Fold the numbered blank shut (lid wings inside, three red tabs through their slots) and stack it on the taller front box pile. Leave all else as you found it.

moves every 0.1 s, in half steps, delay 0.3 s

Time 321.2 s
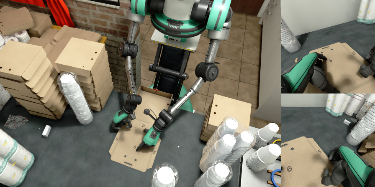C557 R471793381517594471402514487021t516520606i517568606m506544574r490540566l479539560e479737483 L500795363458590514535502594076t518517621i516394624m506456574r490460567l479461559e588731435

R506508492498500496500
R502506494
R498506496501500498500 Lt494488503
hold
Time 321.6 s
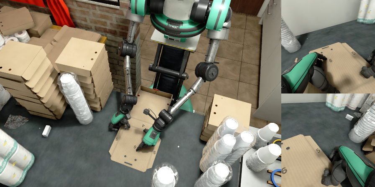C557 R471798381523592469403520487024t516520606i517573607m506544574r490540566l479539560e479738484 L500795363458590514535502594076t518517621i516394624m506456574r490460567l479461559e587731435

hold
Ri499501501
Lt494486503
Lt494487503
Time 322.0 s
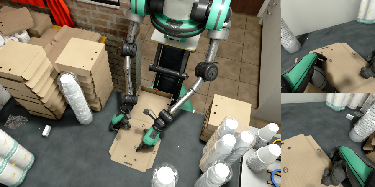C557 R471798381524592469403520487023t516520606i517573607m506544574r490540566l479539560e479738484 L500795363458590514534502594077t517517621i515395624m506456574r490460567l479461559e587732435

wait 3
Lt494488502
hold
Lt494489502
hold
Ri499501501 Lt494490501
Lt494491501
hold
Lt494490502
hold
hold
Lt495489502
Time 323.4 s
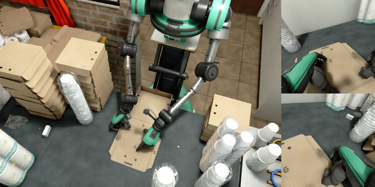C557 R472798381524592469403520487024t516520606i516574608m506544574r490540566l479539560e479738484 L500795363458590514535501594076t517516621i515394623m506456574r490460567l479461559e587731435

Ri500502501
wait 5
Ri499502500
hold
hold
hold
Ri499501501 Lt494489502
Lt494488503
hold
hold
hold
L506544509t494488503
Lt494488502
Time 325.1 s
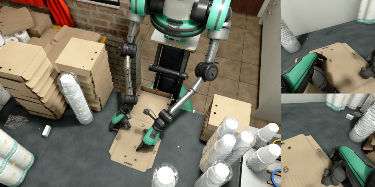C557 R472798381524592469403520487024t516520606i516574608m506544574r490540566l479539560e479738484 L499795363458590514534502594077t517517621i515395624m506456574r490460567l479461559e587731435

Lt494489502
hold
hold
hold
Lt494490501
Lt495491501
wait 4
Lt495490502
hold
hold
Lt495489502
hold
hold
Lt495489503
Lt495488503
hold
hold
hold
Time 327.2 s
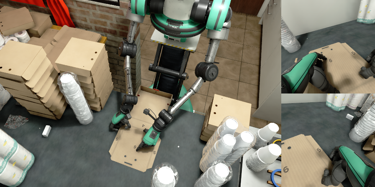C557 R472798381524592469403520487024t516520606i516574608m506544574r490540566l479539560e479738484 L500795363458590514535502594077t517517621i515394623m506456574r490460567l479461559e587731435

hold
hold
Lt494488502
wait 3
Lt494489502
hold
hold
Lt494489502
hold
R502508494
R506508492
R510508490
R510508490 Lt494490502
